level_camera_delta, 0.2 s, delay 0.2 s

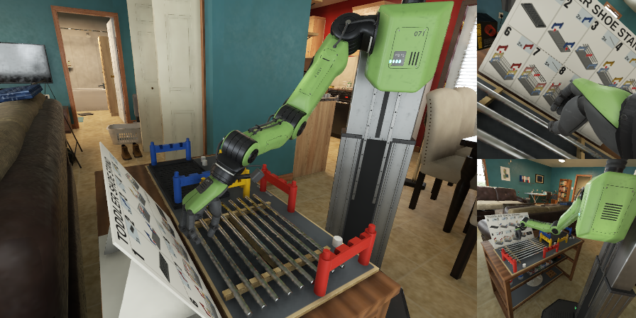R -74 371 493, 2 100 1, -88 2 -47, 21, tips 15 29 124, 24 64 126, 6 65 125, -10 40 66. Base. Camera 441, 1 34 94, 100 -3 0

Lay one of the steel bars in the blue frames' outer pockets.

R511501492501498498497t501501500i501500500m500498501r500500499 B500500500
